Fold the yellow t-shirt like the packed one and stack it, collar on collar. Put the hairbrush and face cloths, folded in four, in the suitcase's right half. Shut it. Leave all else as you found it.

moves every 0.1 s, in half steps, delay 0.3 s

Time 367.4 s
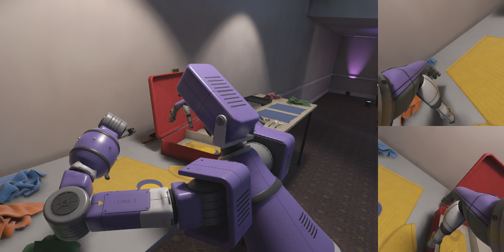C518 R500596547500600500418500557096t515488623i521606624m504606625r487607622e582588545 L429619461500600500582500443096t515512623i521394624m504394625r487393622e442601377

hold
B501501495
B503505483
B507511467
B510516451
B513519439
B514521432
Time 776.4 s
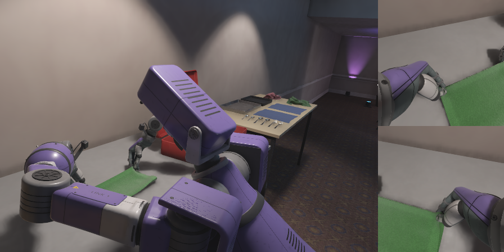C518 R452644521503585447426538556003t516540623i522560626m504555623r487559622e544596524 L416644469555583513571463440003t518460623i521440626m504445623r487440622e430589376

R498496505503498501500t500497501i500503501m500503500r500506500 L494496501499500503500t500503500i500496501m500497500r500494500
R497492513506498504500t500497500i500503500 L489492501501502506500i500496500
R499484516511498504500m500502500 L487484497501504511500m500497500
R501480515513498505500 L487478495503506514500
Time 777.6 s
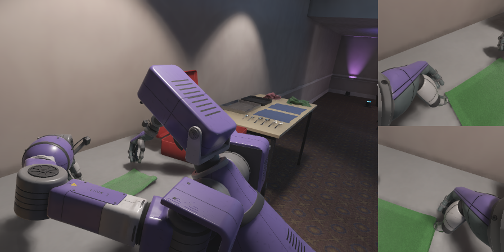C518 R453637526498592462422523559030t515524624i521569625m504569625r488570622e548594524 L412637467540591511569478431030t514476625i521431625m504430625r487430621e430584373

R504488498505490502500 L510490506500516504500t501508500i500492500m500492500r500492500
R507480496506486504500 L516484510500522509500t500509500i500491500m500491500r500491500e503492510
R509478496508482503500 L519482511501526511500t500507500e503490510
R512476497510480502500 L520482513501530511500e504492509
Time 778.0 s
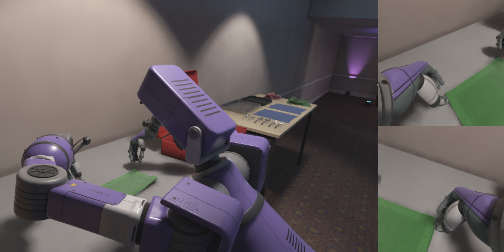C518 R453636526499593463421522557030t515524624i521569625m504569625r488570622e548594524 L412636468540591510566479428033t515477625i521429625m504429625r487429621e430584372

R512476497510480502500 L520484513501532511500
R513476496509480505500 L522484514501530511500
R513478494508480503500 L524490513501530511500
R513476496508482503500 L524490513501530511500
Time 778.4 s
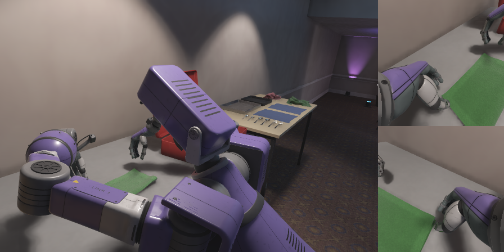C518 R455632525501595469414517548030t515524624i521569625m504569625r488570622e550593524 L416633470534594503552484416049t515485625i521421625m504421626r487421621e430583375

R513476496510482502500 L522492514501530511500
R513478494510480502500 L524494513501530511500
R514478493508480503500 L526498512501530511500
R515478495507480505500 L524498513503532510500
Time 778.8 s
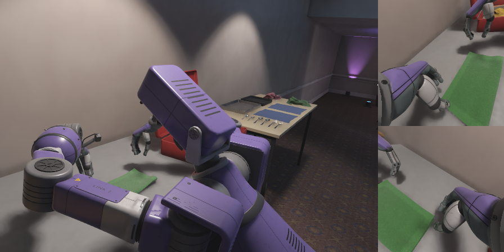C518 R458627525503597475408512536030t515524624i521569625m504569625r488570622e552592524 L420631472526597497534488407049t515485625i521421625m504421626r487421621e431583378

R516478497507478505500 L528500515502532508500e505504520
R516480497507476505500 L529502515504532507500e504502518
R516480497505476506500 L529504515504530507500
R518480496505476506500 L529506515505530506500
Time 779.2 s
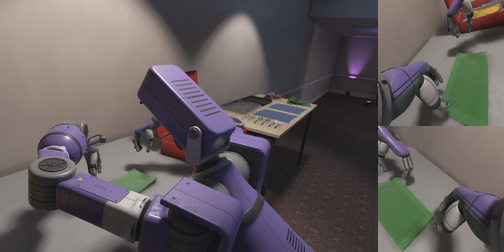C518 R461622524503598482403507522030t515524624i521569625m504569625r488570622e555591524 L425630475517598493512491401049t515485625i521421625m504421626r487421621e432584381

R518478496505476506500 L531506514505530506500
R518480496505476506500 L531508514504532507500
R520480495505476506500 L532510515504532509500
R520482495505476506500 L529512515505530506500
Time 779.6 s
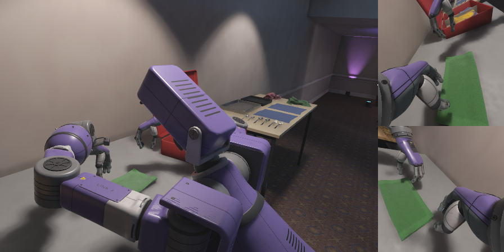C518 R464618523502599487400502505030t515524624i521569625m504569625r488570622e558591523 L431631478511599493490494401049t515485625i521421625m504421626r487421621e433585384

R519482493507476505500 L529514515505530506500
R520482490507478505500 L527514514504532507500
R519482489505476506500 L526518512504530507500e509508522
R522482487504472507500 L527530514503528505500
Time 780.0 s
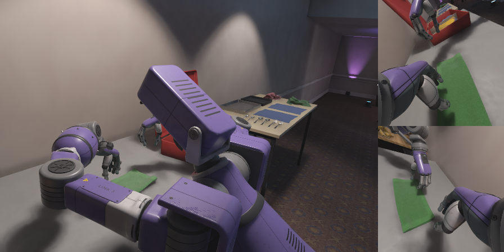C518 R468614522499600492401498487030t515524624i521569625m504569625r488570622e561591523 L438633481504600495468496405049t515485625i521421625m504421626r487421621e434588388

R524484486503470505500 L522542514501524502500
R525486483503470505500 L516550510500518500500
R522486485502474504500 L507548505500510500500
R518490487502480504500 L503540501500504500500
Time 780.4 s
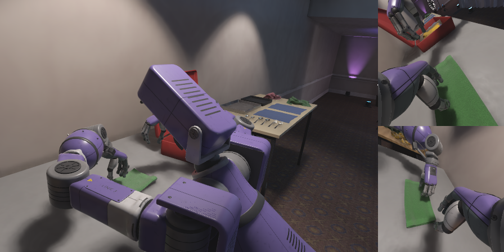C518 R473610520495600495405494469030t515524624i521569625m504569625r488570622e564590522 L443638484498600497449496414049t515485625i521421625m504421626r487421621e436591392

R512492492501486502500 L500528500
R507496496500492500500 L500514500
Lm500499500
R498500501
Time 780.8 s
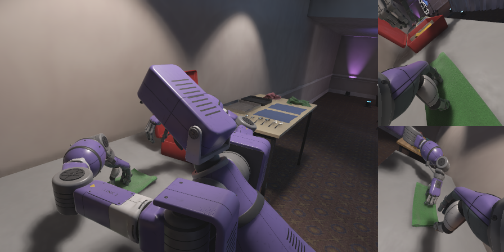C518 R477607517492600496412492453030t515524624i521569625m504569625r488570622e567590522 L444647485498600497443497418049t515486625i521421625m504421625r487421621e437598395

hold
Li500499501
Lm500498501
Lt500495499i500505500m500504500r500505500
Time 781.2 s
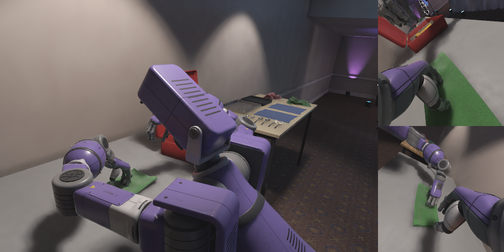C518 R477607516493600496413492451030t515524624i521569625m504569625r488570622e567590522 L445648485498600498443497418049t515486625i521421625m504422625r487421621e437598395

Lt500495500i500506500
Lt500495500m500505500
Lt500496500i500506500m500504500r500504500
Lt500496500i500506500m500504501r500504500
Lt500496500i500506500m500504501r500504500
Lt500496500i500506500m500504500r500504500
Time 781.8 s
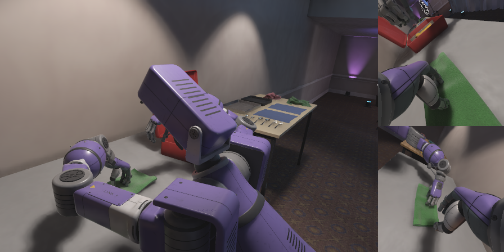C518 R477607516493600496413492451030t515524624i521569625m504569625r488570622e567590522 L445648485498600498443497418042t515482624i521425626m504425625r487425621e437598395

Lt500495500i500507500m500505500r500504500
Lt500495500i500507500m500505500r500504500
Lt500495500i500507499m500505500r500504500
Lt500494500i500508499m500505500r500504500
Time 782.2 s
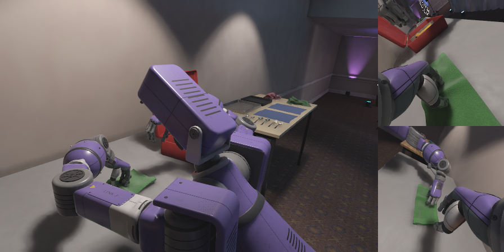C518 R477607516493600496413492451030t515524624i521569625m504569625r488570622e567590522 L445648485498600498443497418033t515479625i521431626m504430625r487430621e437598395

Lt500494499m500505500r500504500
Lt500494500i500505500m500504501r500504500
Lt500494500i500505500m500504501r500504500
Li500506500m500505500r500504500
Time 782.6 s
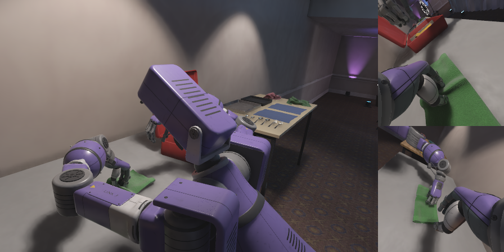C518 R477607516493600496413492451030t515524624i521569625m504569625r488570622e567590522 L445648485498600498443497418021t515474625i521438625m504437625r487435621e437598395

Lt500492499i500507499m500506499r500504500
Lt500497499i500508499m500506499r500504500
Lt500497499i500503499m500506500r500504500
Lm500506500r500505500
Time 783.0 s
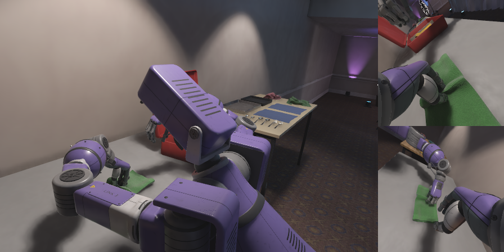C518 R477607516493600496413492451030t515524624i521569625m504569625r488570622e567590522 L445648485498600498443497418014t515471625i521443626m504441626r487440621e437598395

Lm500507499r500505500
Lt501486497i499508498m500504498r500508500
Lt503469489i498518493m501508495
Lt506454477i497527487m501513492
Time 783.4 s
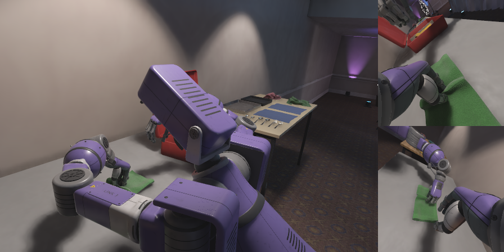C518 R477607516493600496413492451030t515524624i521569625m504569625r488570622e567590522 L445647485498600498443497418011t515472625i521445626m504446627r487445621e437598396

Lt507452473i498529484m501515491
hold
Li497530484m502516492
hold
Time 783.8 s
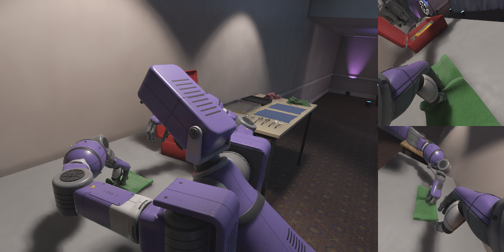C518 R477607516493600496413492451030t515524624i521569625m504569625r488570622e567590522 L445648485498600497443497418005t514467624i520447626m504446626r487452622e437598395

Lt507455474
Lt507453473i496531483m503515492
Lm504515492
L499498498
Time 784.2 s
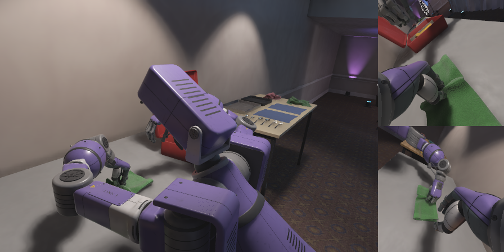C518 R477607516493600496413492451030t515524624i521569625m504569625r488570622e567590522 L445647485498600498443497418003t515466624i521448626m502448625r487453622e437598395

L499480498500500500500
L499458498m502516491
L499438498e498462496
L499424498502500499500e498454496
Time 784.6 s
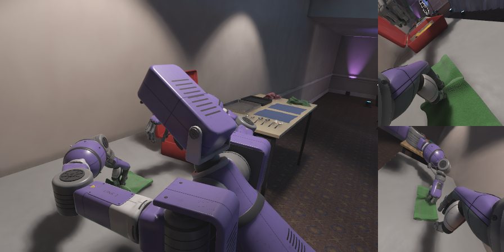C518 R477607516493600496413492451030t515524624i521569625m504569625r488570622e567590522 L444647485498600498443497418003t515466624i522448626m504449626r487453622e437598395

L498422496
L496426493501498497500
L492426488501496497500
L488428479500494500500
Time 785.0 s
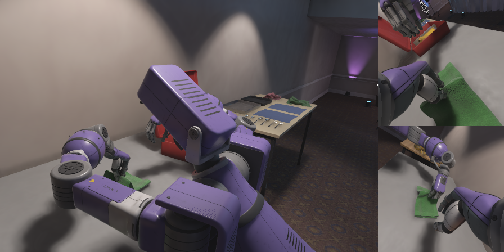C518 R477607516493600496413492451030t515524624i521569625m504569625r488570622e566590522 L444635485498600498443498418002t515465624i522447626m503449626r487453622e437591395

L484432472500494500500t507453473e494458474
L481434465502494499500
L479438461502496499500i495532482
L477444458499494498500
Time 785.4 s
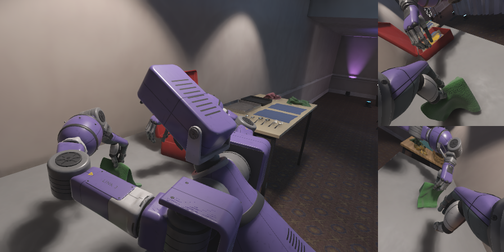C518 R477607516493600496413492451030t515524624i521569625m504569625r488570622e566590522 L443620482499600499445499417002t515465624i522447626m503449626r487453622e436584393

L476450452499492498500m503516491
L475456445500490500500
L474458442500488500500
L473464440500490500500e491480446
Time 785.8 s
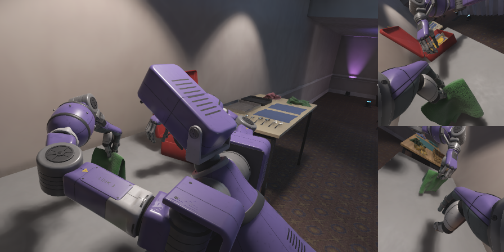C518 R477607516493600496413492451030t515524624i521569625m504569625r488570622e567590522 L438607474500600500448500414002t515465624i522447626m503449626r487453622e434577385

L474470439498490501500e494482443
L475472435498490501500e495486440
L475474435500490500500e495492445
L474480433499490498500e498496441
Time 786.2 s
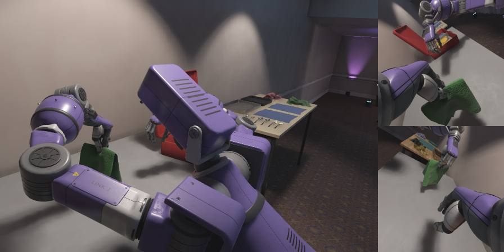C518 R477607516493600496413492451030t515524624i521569625m504569625r488570622e567590522 L433598462500600501455501411002t515465624i522447626m502449626r487453622e432574374

L473484431499490498500e500498440
L472488429500490500500
L472492429500490500500
L472494429500490500500
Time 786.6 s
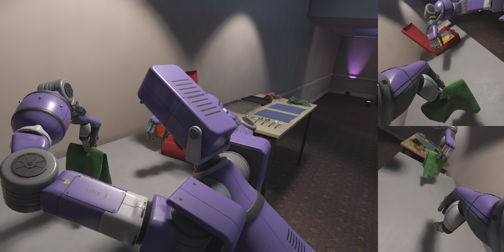C518 R477607516493600496413492451030t515524624i521569625m504569625r488570622e566590522 L427593448500600500462500408002t514465624i522447626m502449626r487453622e431572361

L473494431498490501500
L474496428497488499500e511502441
L474496428499488498500e512504443
L476496434500490500500e513504449
